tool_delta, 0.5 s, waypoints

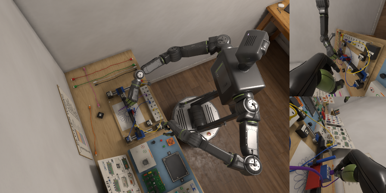R -69 1306 472, -51 75 -43, 19 -39 -90, 0, tips 11 45 124, 16 53 126, 7 45 63, -11 43 56, -22 42 51. L 154 1180 269, -65 75 -11, 17 0 -99, 12, tips 15 -28 124, 15 -66 126, 7 -44 74, -10 -40 66, -22 -39 60. Base. Camera 1424, 3 92 38, 100 -3 0

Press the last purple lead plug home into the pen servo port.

R501499503501501500500t506512496i503483494m500500501r500500500l501500501 L500500500500500500499t500501500i499500500m500500500r500500500l500500500
